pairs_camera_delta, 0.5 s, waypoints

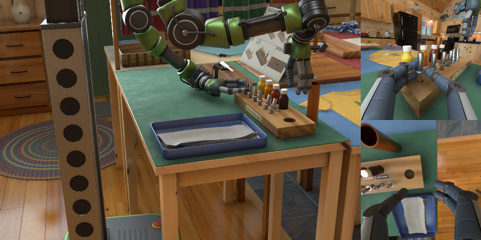R 348 -102 1404, 3 93 36, 23 34 -91, 53, tips 0 -35 145, 12 34 147, -12 34 146. L 239 -117 1739, 89 11 -44, -45 37 -81, 11, tips 0 15 145, 12 -14 146, -12 -13 146. Base. Camera 1389, -3 -93 -36

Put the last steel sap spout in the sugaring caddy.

R: position x=+0 y=+0 z=+0 grip=+1 index index_x=+0 index_y=+0 index_z=+0 middle middle_x=+0 middle_y=+0 middle_z=+0 | L: position x=+0 y=+6 z=+2 grip=-11 thumb thumb_x=+0 thumb_y=-10 thumb_z=-3 index index_x=+0 index_y=+8 index_z=-3 middle middle_x=+0 middle_y=+8 middle_z=-3 | base forward=+0 left=+0 turn_left=+0.0
